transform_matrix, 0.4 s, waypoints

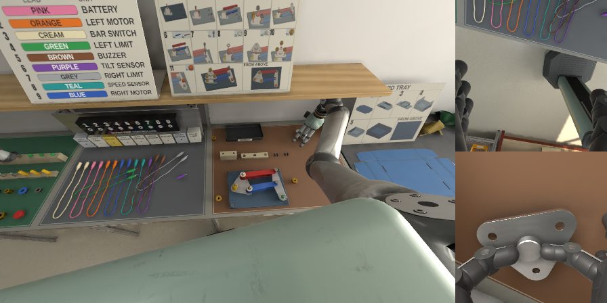R 568 -563 826, 3 5 -100, -57 82 2, 19, tips 0 -21 129, 23 80 144, 0 16 130, -23 80 144. L 361 427 1245, 0 0 -100, 0 -100 0, 126, tips 0 76 145, 23 -74 147, 0 -74 147, -23 -74 147. Base. Head -13 56. Camera 124 -17 1479, 54 -13 -83, -22 -97 0
right matrix: -0.820 -0.572 0.029 0.568 -0.571 0.820 0.046 -0.563 -0.051 0.021 -0.998 0.826; gripper: 0.019; thumb: 0.000 -0.021 0.129; index: 0.023 0.080 0.144; middle: 0.000 0.016 0.130; ring: -0.023 0.080 0.144
left matrix: 1.000 0.001 -0.003 0.361 0.001 -1.000 0.001 0.427 -0.003 -0.001 -1.000 1.245; gripper: 0.126; thumb: 0.000 0.076 0.145; index: 0.023 -0.074 0.147; middle: 0.000 -0.074 0.147; ring: -0.023 -0.074 0.147
base: 0.000 0.000 0.000
head: -0.227 0.976

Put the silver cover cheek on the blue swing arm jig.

right matrix: -0.900 -0.409 0.151 0.501 -0.408 0.912 0.038 -0.490 -0.153 -0.027 -0.988 0.833; gripper: 0.005; thumb: 0.000 -0.013 0.124; index: 0.023 0.078 0.145; middle: 0.000 0.002 0.122; ring: -0.023 0.078 0.145
left matrix: 1.000 0.001 -0.002 0.361 0.001 -1.000 -0.002 0.428 -0.002 0.002 -1.000 1.245
head: -0.225 0.976
